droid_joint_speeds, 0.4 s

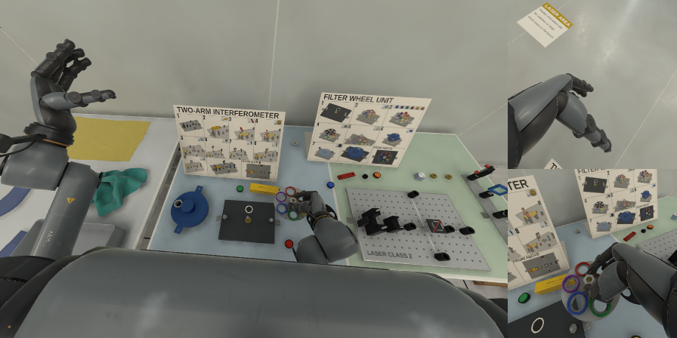R joints -46 16 -37 139 -28 -49 85, 347 -121 115, 31 56 -77, 77 -62 -14, 7, tips 17 28 123, 25 59 125, 6 45 64, -14 43 57. L joints -32 36 23 133 -4 10 128, 451 371 483, 68 -72 15, -61 -67 -42, 96, tips 17 13 122, 29 -106 123, 6 -107 125, -18 -107 121. Torso joints 794. Base. Head 4 58. Camera 118 4 674, 53 4 -85, 7 -100 0

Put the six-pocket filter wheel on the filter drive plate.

[-0.01, -0.12, -0.65, -0.34, -0.98, -0.08, 0.72, 1.00, 0.000, 0.000, 0.000, 0.000, 0.000, 0.000, 0.000, 0.000, 0.000, 0.000, 0.000, 0.000, -0.01, 0.00, 0.00, 0.01, 0.00, 0.00, 0.00, 0.00, 0.000, 0.000, 0.000, 0.000, 0.000, 0.000, 0.000, 0.000, 0.000, 0.000, 0.000, 0.000, 0.000, 0.000, 0.000, 0.000, 0.00, 0.00]
